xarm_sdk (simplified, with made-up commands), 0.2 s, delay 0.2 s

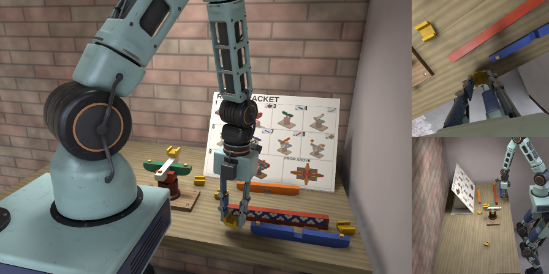R 303 -196 61, 0 1 -100, -26 -97 -1, 35. Base. Camera -363 -284 524, 91 22 -35, 24 -97 0
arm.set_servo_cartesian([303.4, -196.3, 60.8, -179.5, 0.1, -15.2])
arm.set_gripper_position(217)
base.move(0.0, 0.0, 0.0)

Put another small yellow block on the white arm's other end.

arm.set_servo_cartesian([321.2, -134.0, 115.3, -179.9, 0.5, -9.8])
arm.set_gripper_position(169)
base.move(0.2, 0.0, 0.0)
